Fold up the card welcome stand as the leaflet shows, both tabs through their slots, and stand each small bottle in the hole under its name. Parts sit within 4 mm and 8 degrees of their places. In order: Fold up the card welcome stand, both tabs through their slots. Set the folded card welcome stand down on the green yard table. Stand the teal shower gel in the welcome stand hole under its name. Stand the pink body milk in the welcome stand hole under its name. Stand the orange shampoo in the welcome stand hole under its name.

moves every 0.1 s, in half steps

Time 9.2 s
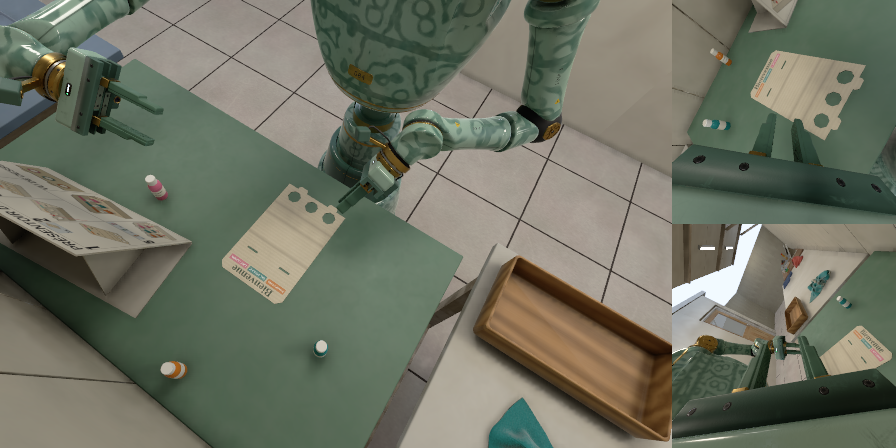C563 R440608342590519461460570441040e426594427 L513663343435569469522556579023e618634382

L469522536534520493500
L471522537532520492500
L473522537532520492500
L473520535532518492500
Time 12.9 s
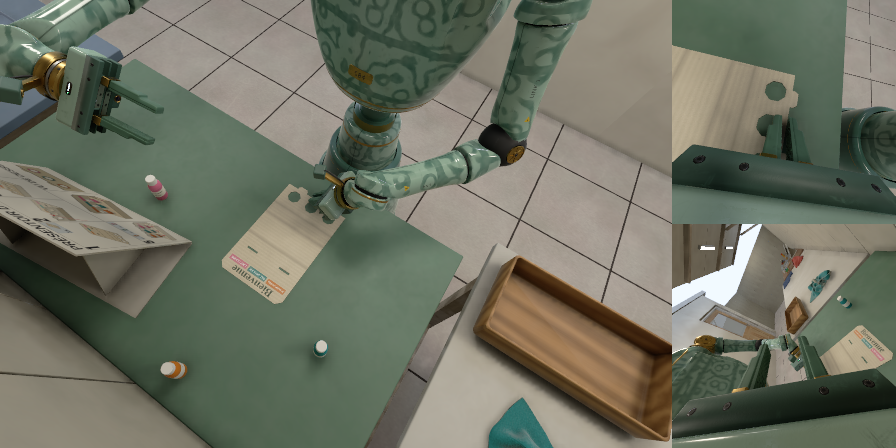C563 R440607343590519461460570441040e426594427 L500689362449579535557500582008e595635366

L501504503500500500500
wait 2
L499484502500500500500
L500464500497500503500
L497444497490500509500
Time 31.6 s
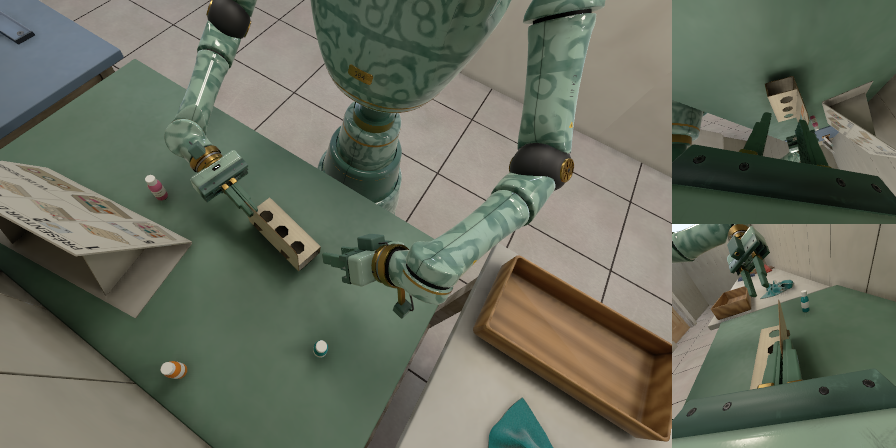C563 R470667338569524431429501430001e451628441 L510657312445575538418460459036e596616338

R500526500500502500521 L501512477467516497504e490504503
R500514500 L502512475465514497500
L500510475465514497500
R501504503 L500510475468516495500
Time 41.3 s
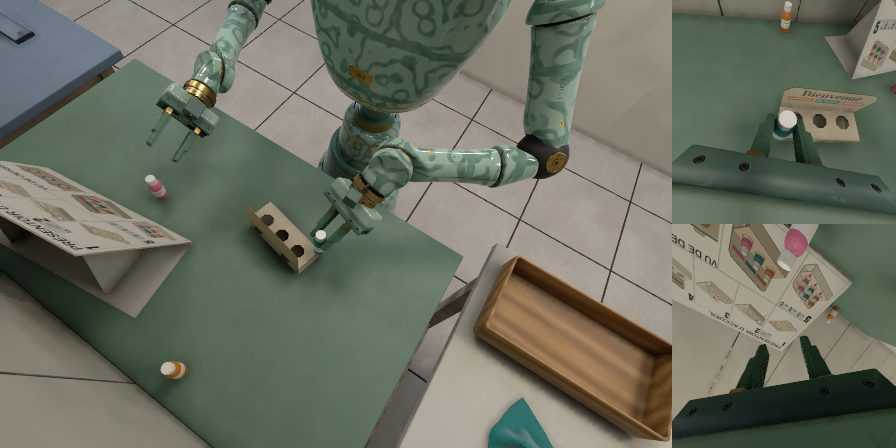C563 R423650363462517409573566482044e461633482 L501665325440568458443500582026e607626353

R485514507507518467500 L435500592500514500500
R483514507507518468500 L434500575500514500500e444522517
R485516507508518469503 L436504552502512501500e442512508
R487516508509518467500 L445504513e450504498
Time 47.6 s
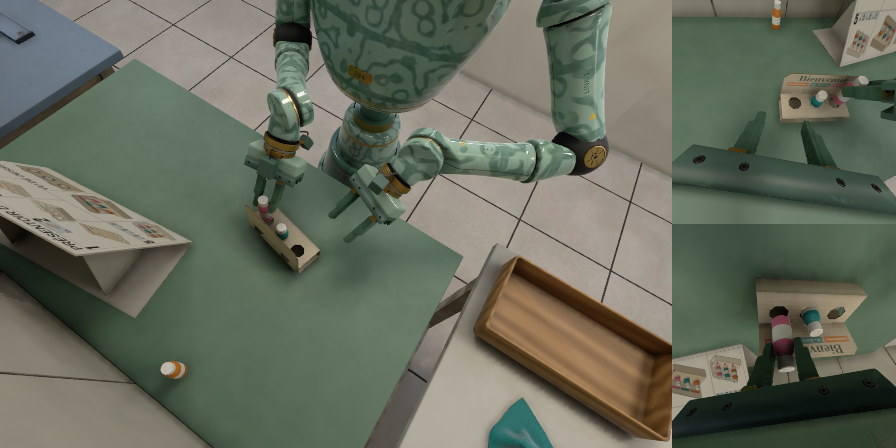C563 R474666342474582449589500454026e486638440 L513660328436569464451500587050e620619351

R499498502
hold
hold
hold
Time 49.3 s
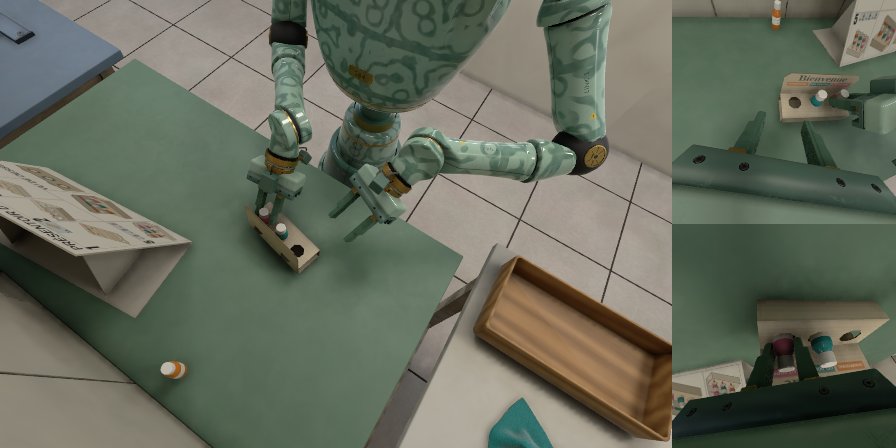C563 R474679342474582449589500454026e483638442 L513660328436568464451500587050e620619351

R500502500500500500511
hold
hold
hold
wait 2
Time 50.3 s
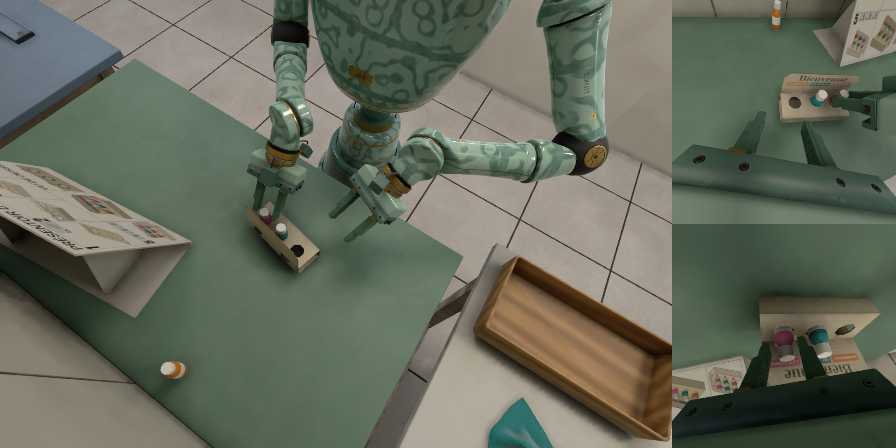C563 R474673344474582449589500454037e484638444 L513660328436568464451500587050e620619351

R474434540500498500504
R440456545500498500500
R416474548500498500505
R409480549500498500500e446500541
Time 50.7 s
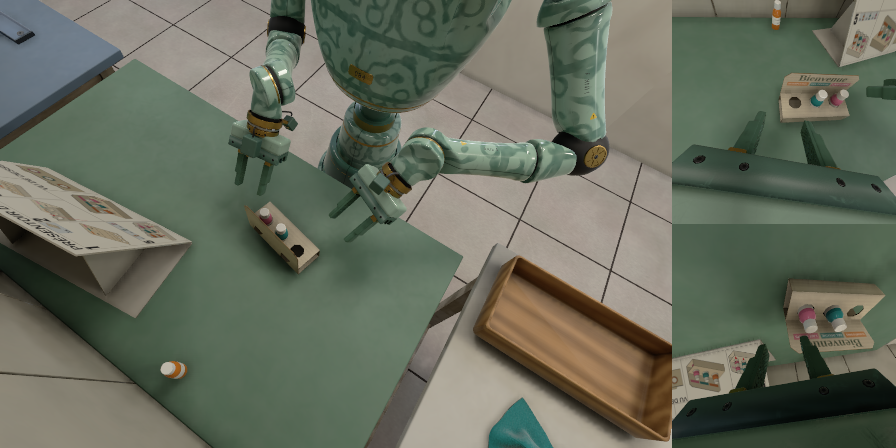C563 R464663353475582448590499456044e480639451 L513660328436568464451500587050e620619351

R408480547500498500500e440496539
R408480547
R411480546499496502504
R412482546
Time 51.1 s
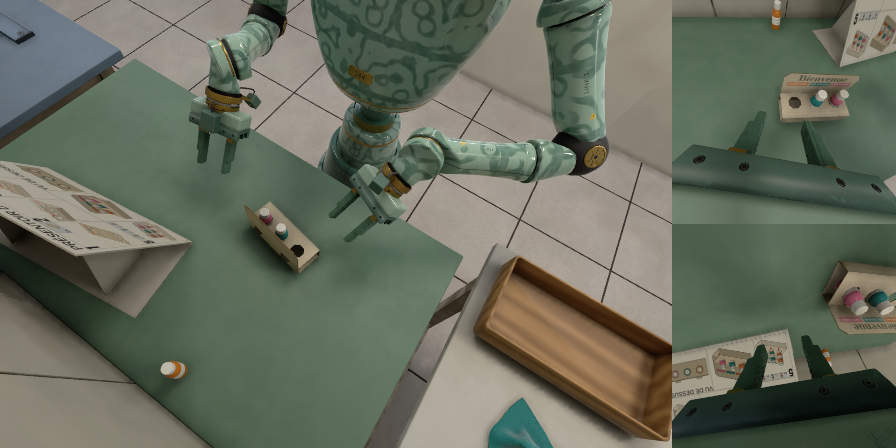C563 R444659364476582447591500458048e468638460 L513660328436568464451500587050e620619351

R423484541500498500500
R443488531
R464492519
R484496509
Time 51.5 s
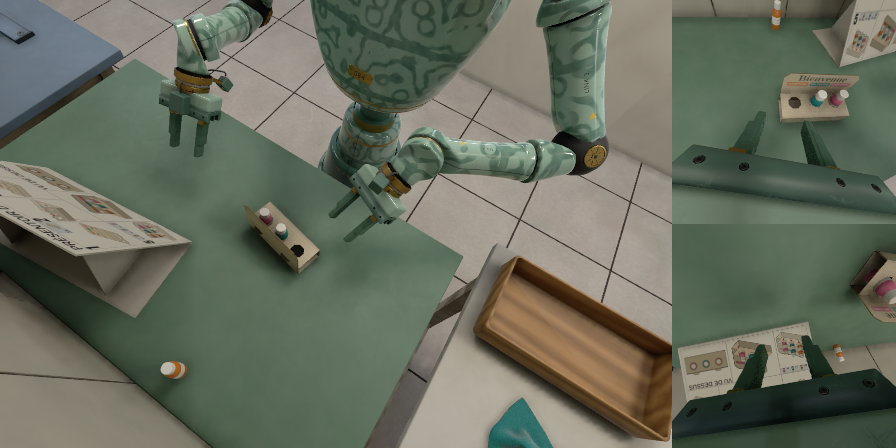C563 R431657370477582447591500459048e460635466 L513660328436568464451500587050e620619351

hold
hold
hold
B500500506
B500500516
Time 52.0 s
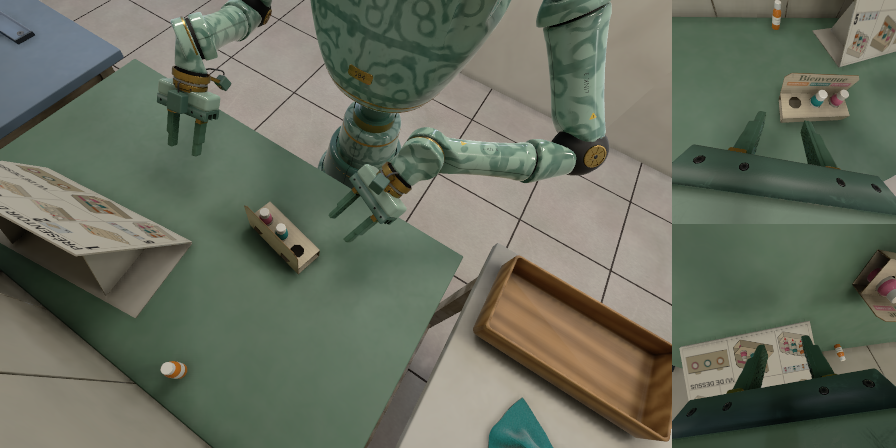C563 R431657370477582447591500459048e460635465 L514660328437569464450500587050e621619351

B500500526
B500500536
B500500547
B500500557
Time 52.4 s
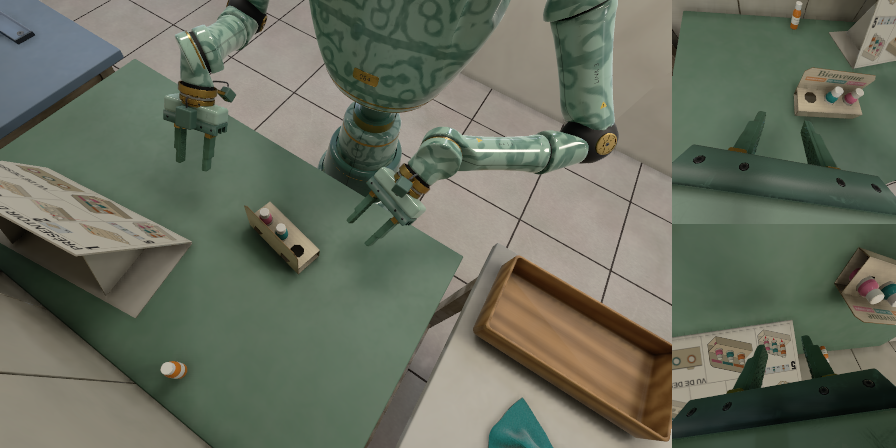C563 R439657359482582445595500469048e457635456 L525660326441569458442500581050e629619360

B500500564
B500500570
B500500574
B500500578
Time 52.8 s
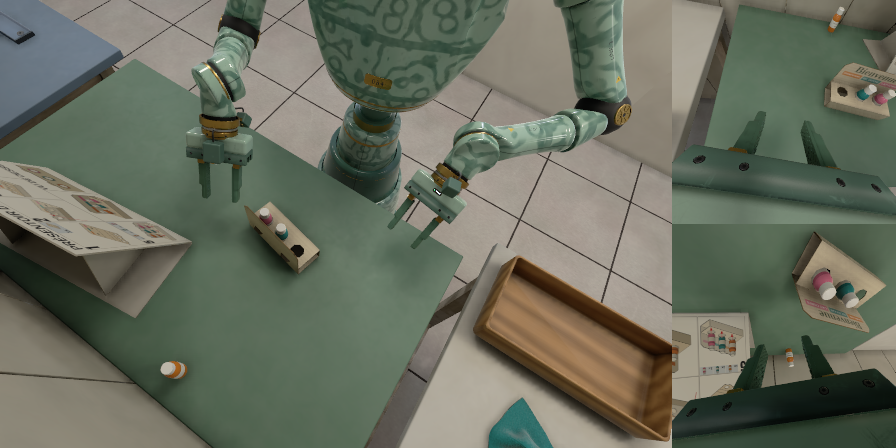C563 R457657339494582443599500489048e455635438 L548660324451568446426500568050e643619379

B500500580
B500500580
B500500578
B500500575
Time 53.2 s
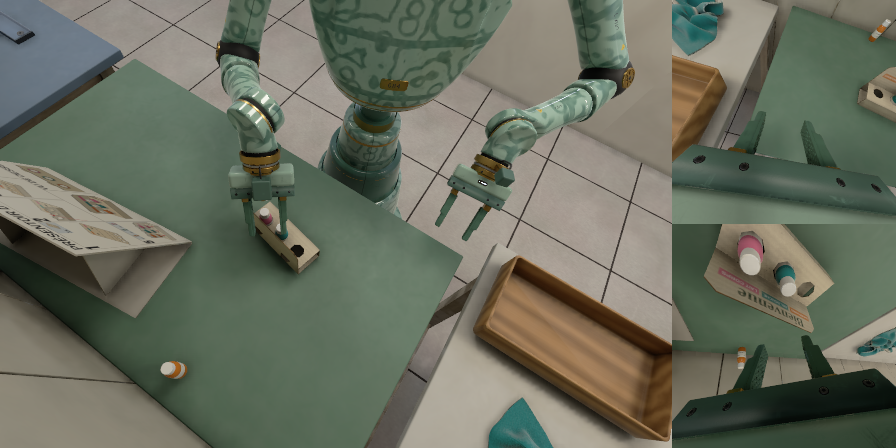C563 R482657321507582443599500513048e457635417 L574660328464568436413500549050e653619404

B500500571
B500500564
B500500556
B500500547
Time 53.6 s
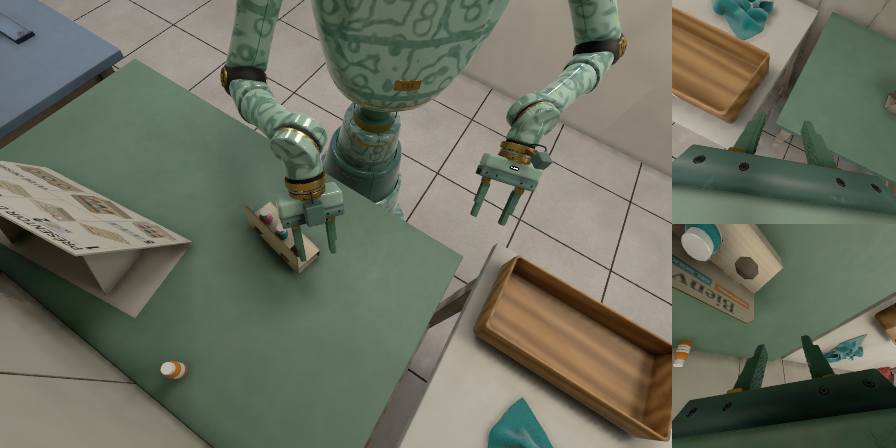C563 R505657312518582445595500532048e462635401 L594660336477568431405500531050e658619425

B500500537
B500500526
B500500516
hold
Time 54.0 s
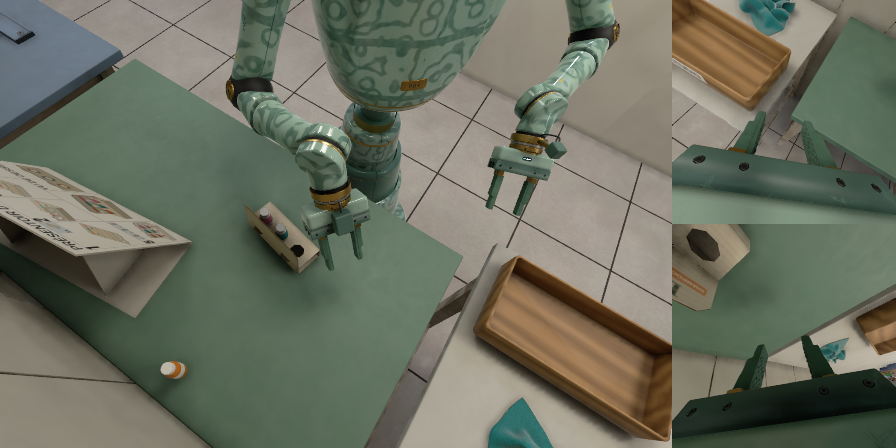C563 R516657309523582447592500540048e465635394 L603660341483568429403500523050e658619435

hold
hold
R478502490498506499500
R454504480498512499500
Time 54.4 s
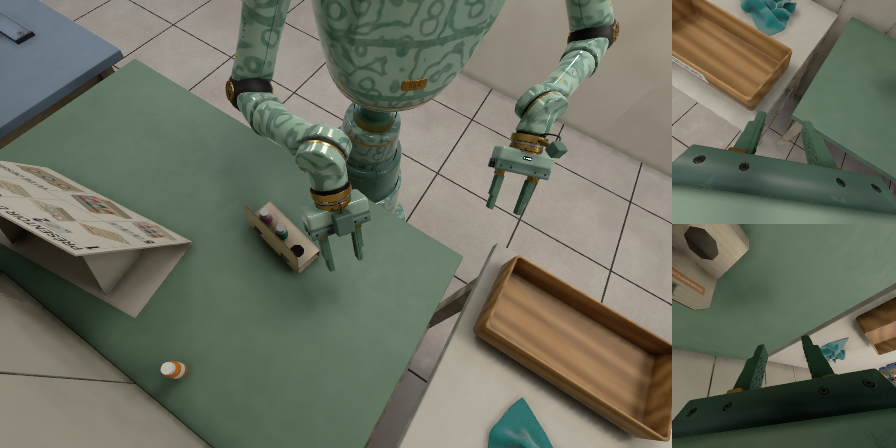C563 R516657309523582447592500539048e465635394 L603660341484568429403500522050e658619435

R428508469497520501500
R410510461496526501500
R398512457494528500500
R395512456494530500500
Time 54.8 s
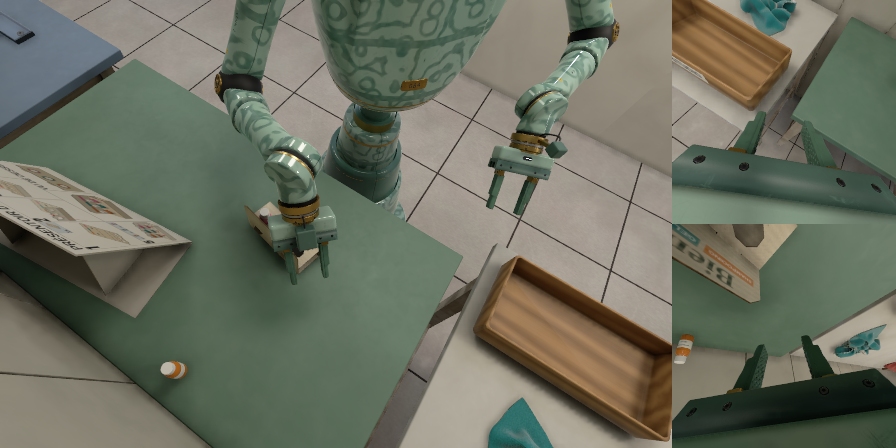C563 R496659300513580441598501522048e459633395 L603660341483568429403500523050e658619435

R395512456496530501500
R395512456496530501500
R394510458494530500500
R396510458494528500500
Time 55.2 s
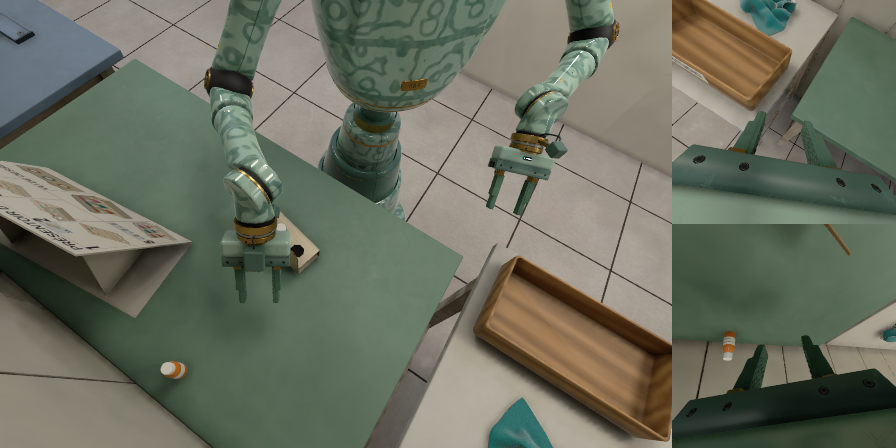C563 R474662291499578437600501500048e455631393 L603660341484568429403500523050e658619435

R396512458494528500500
R396512458494530500500
R396512458496530501500
R403510461496528501500
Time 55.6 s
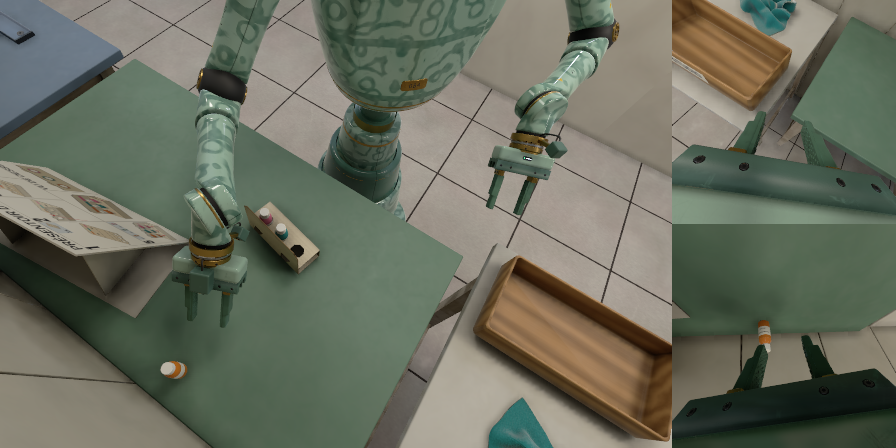C563 R451665281486576436598500479048e453629388 L603660341484568429403500523050e658619435

R422508469496522501500
R442506478496516501500
R468502487497510501500
hold
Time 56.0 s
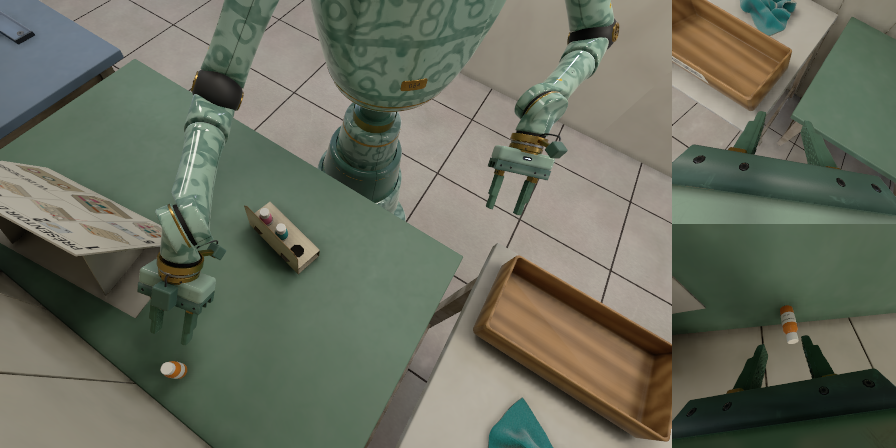C563 R438666276478574436594500467048e452626383 L603660341484568429403500523050e658619435

hold
hold
hold
hold
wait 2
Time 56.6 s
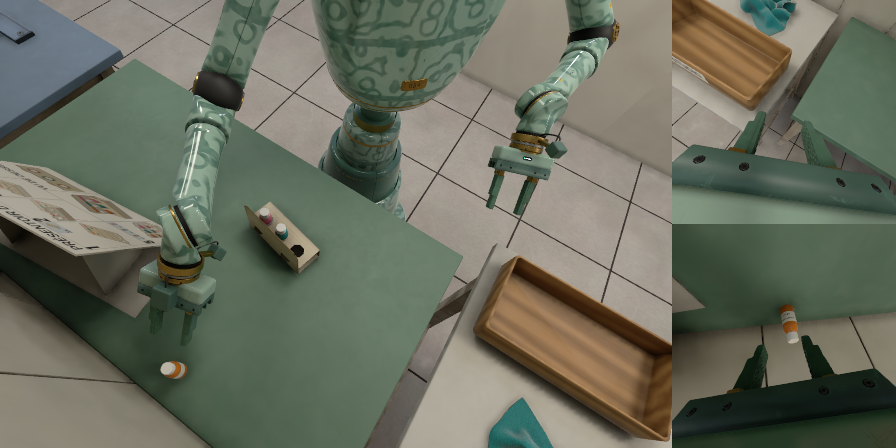C563 R438666276477574437594500466048e453626383 L603660341484568429403500523050e658619435

R503500499
hold
R500498500
hold
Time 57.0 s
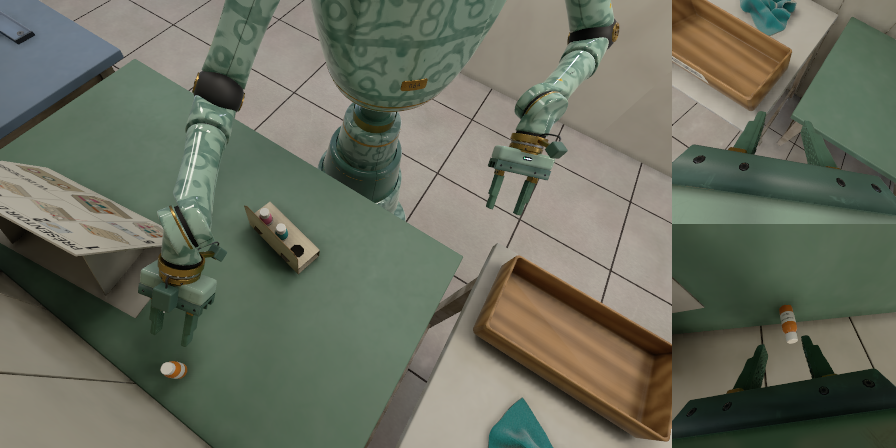C563 R439666276477574437594500466048e453626383 L603660341484568429403500523050e658619435

hold
R501514484
R501530465
R499540453
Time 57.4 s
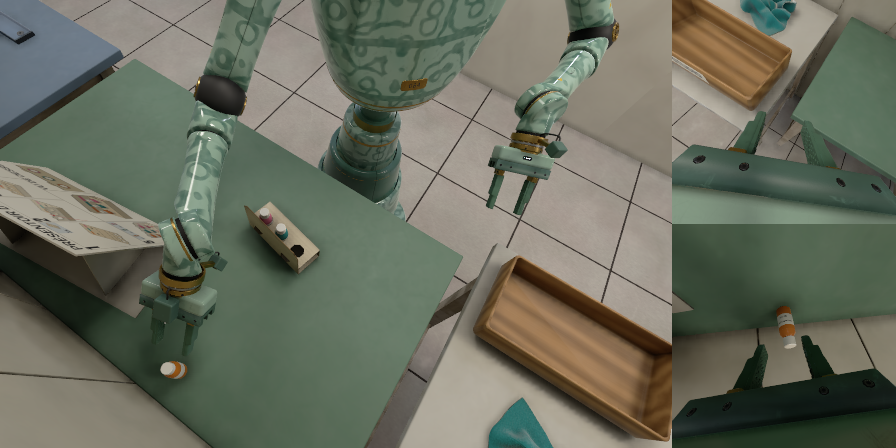C563 R439671271477574437594500466048e454625379 L603660341484568429403500522050e658619435

R493546451
R491544457
R490536467
R494520481
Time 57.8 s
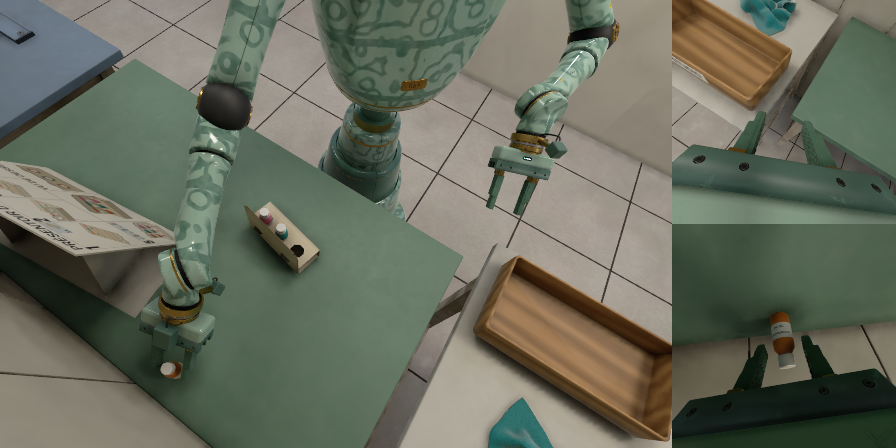C563 R436680262477574437594500466048e459620367 L603660341484569429403500522050e658619435

hold
hold
hold
R500498500500500500460
R500500500500500500460
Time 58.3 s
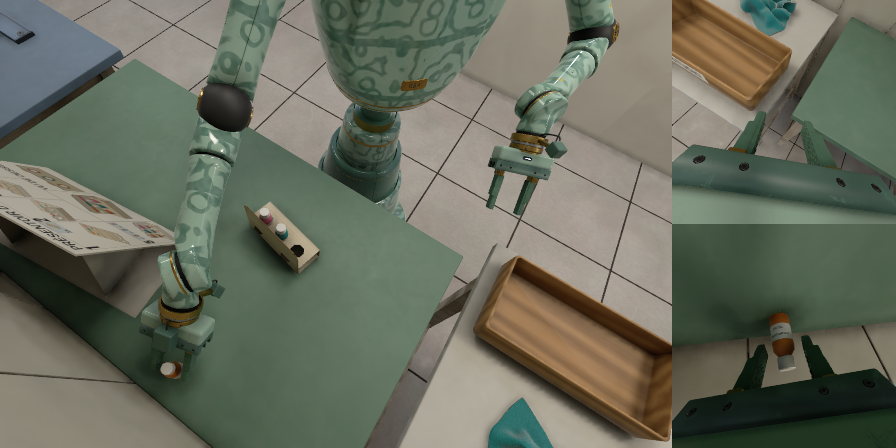C563 R437680262477574437594500466033e459619366 L603660341484568429403500523050e658619435

R500500500500500500460
R499500502500500500490
R499500502500500500490
R499500502500500500490
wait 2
R500496500
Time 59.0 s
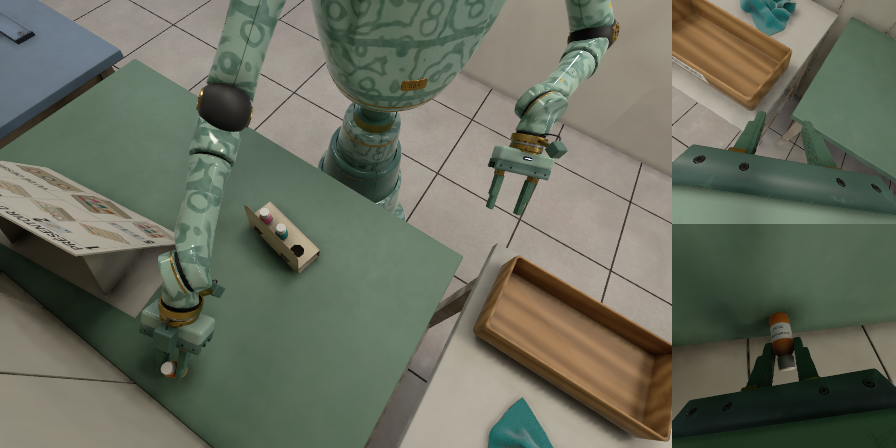C563 R437680262477574436594500466026e459619366 L603660341484568429403500522050e658619435

R500476500
R498450499
R497422501
R499400502
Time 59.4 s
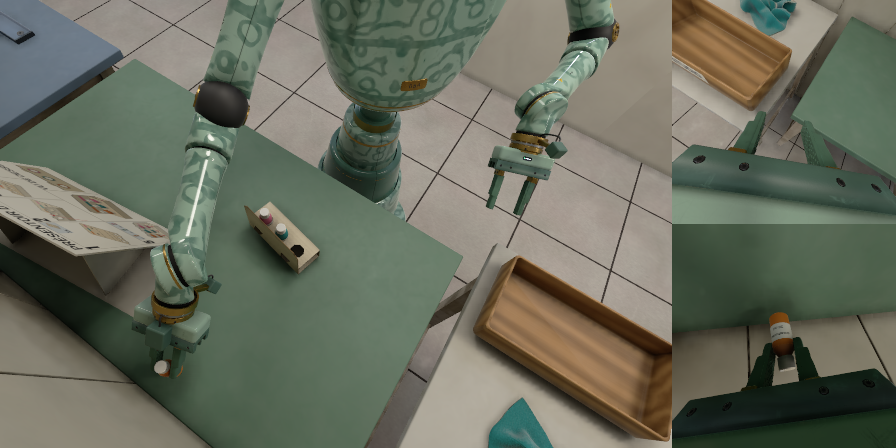C563 R436670262477574436594500466026e457620368 L603660341484569429403500523050e658619435

R504392506
R513392513
R530406531500502500500
R546424552500504500500e505522529
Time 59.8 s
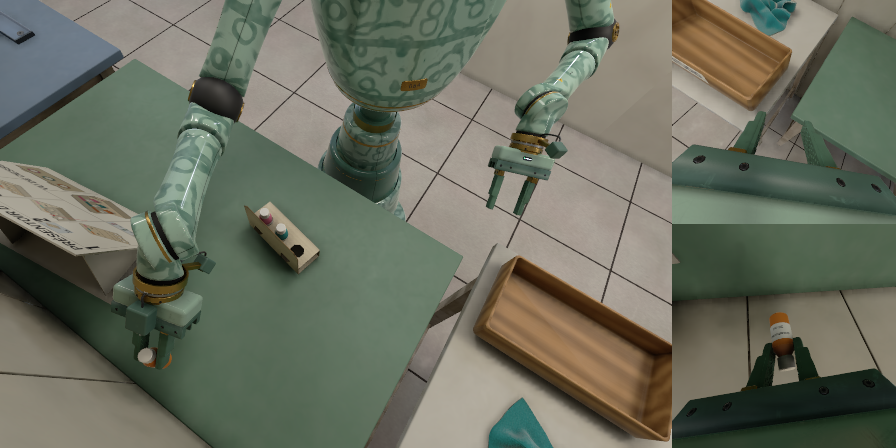C563 R440648266477574436594500466026e455621372 L603660341484569429403500523050e658619435

R562452567
R571476577502504501500
R574494580503506499500
R574500580
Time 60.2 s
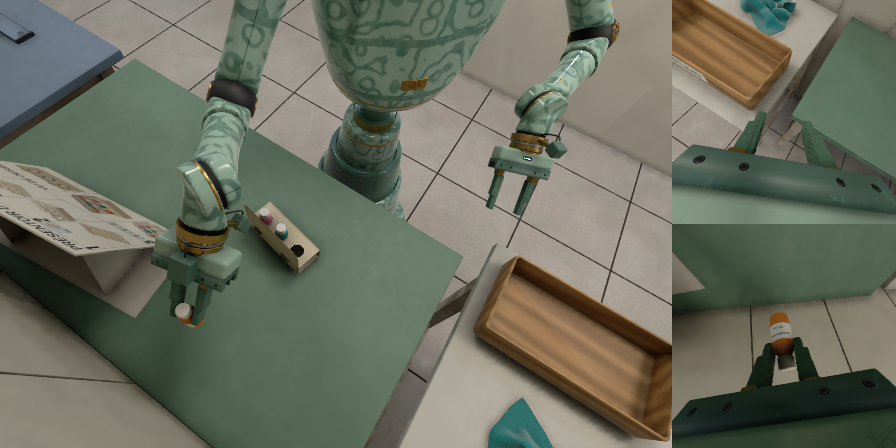C563 R454641281475574437593500463026e460629382 L603660341484569429403500523050e658619435

R575502583500504500500
R575502583500506500500
R577502583502506501500e553530556
R575502583502504501500
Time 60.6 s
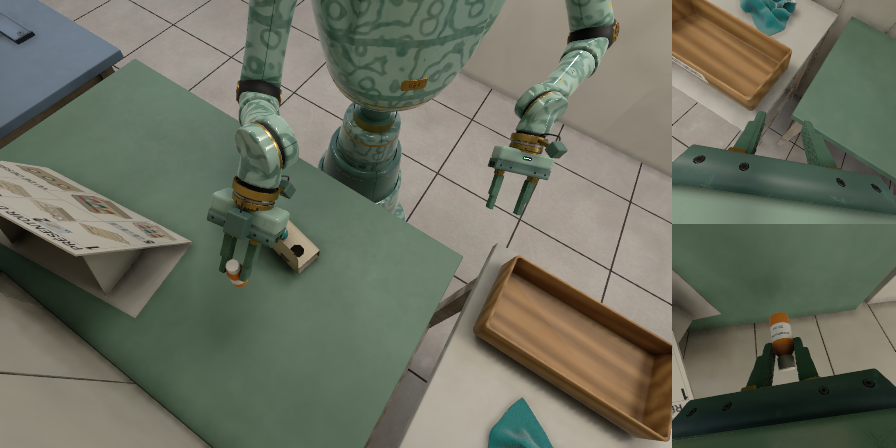C563 R470641299473574438592500460026e471637394 L603660341484569429403500523050e658619435

R576502581502504501500
R575504583500504500500
R572514579500506500500e543512565
R567526571e527506562
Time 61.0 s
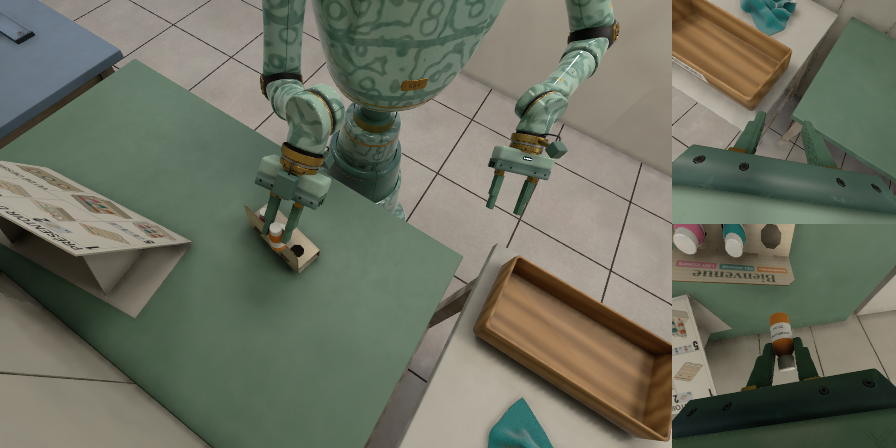C563 R485642316470573439590500457026e481640408 L603660341484569429403500523050e658619435

R548546550e503502554
R528564529e481498542
R511576512500502500500e467496529
R502578505e464494517
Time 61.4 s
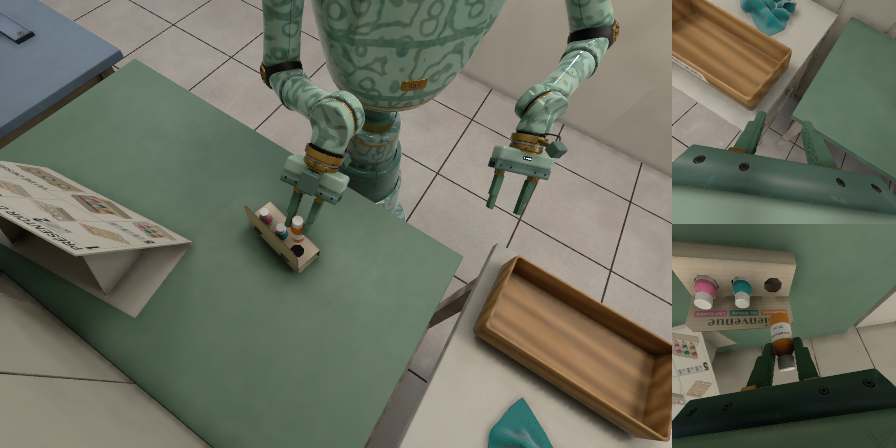C563 R492653324470574439590500456026e479640417 L603660341484568429403500523050e658619435

R501570503e469494511
R499554502501498498500
R499532502
hold
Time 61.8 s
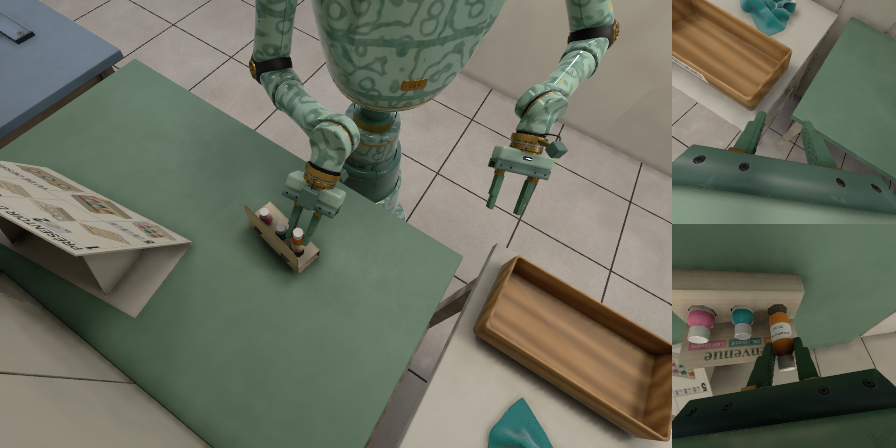C563 R492667324470574440590500455026e474639419 L603660341484568429403500523050e658619435

hold
hold
hold
R498508495
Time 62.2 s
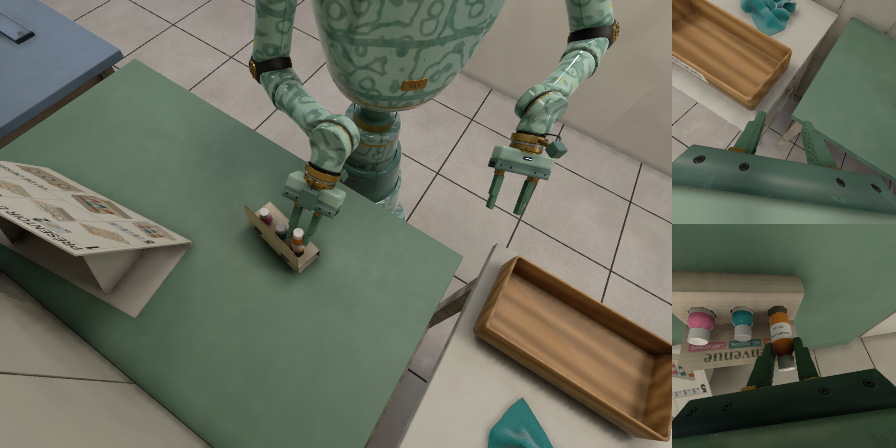C563 R492667324470574440590500456026e474639419 L603660341484568429403500523050e658619435

R494518492
R494522494
R497522497
R500526500
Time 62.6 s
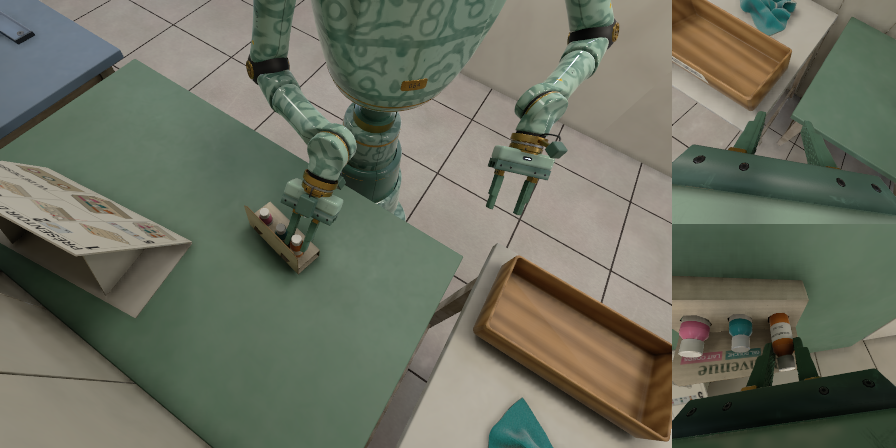C563 R491672323470574440590500455026e473639418 L603660341484568429403500523050e658619435

R500532500
R499534502
R499532502e489498496
R500518500
